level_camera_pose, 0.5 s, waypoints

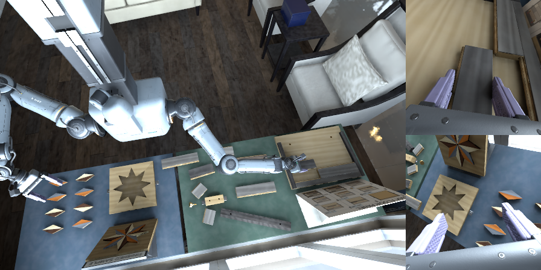R -746 989 167, 51 82 -27, -70 20 -69, 94. L 571 1292 367, 78 61 13, 17 0 -99, 62. Base. Camera 1331, -3 91 41, 100 4 0
R314747292551582473430520431094 L643823342578561513517500401062 B500500500

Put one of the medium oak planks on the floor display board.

L642823338578561513517500401052
